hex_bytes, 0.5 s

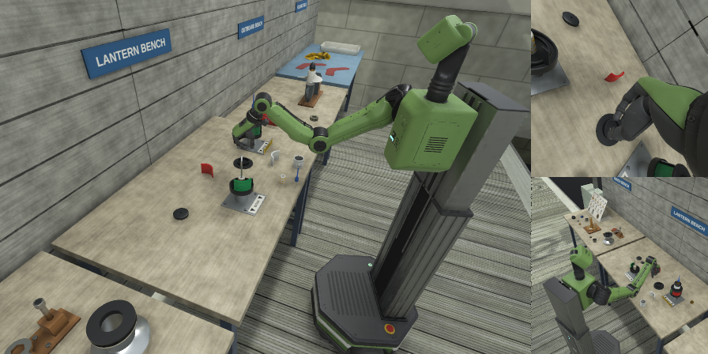R -56 656 1097, 16 97 16, -98 18 -9, 13, tips 15 14 125, 20 43 118, 5 42 114, -10 38 59. Base. Camera 778, 3 59 80, 100 -5 0

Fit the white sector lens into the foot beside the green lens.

7FC8068018047F8807DCC800800800800800800800800800800800800800800601
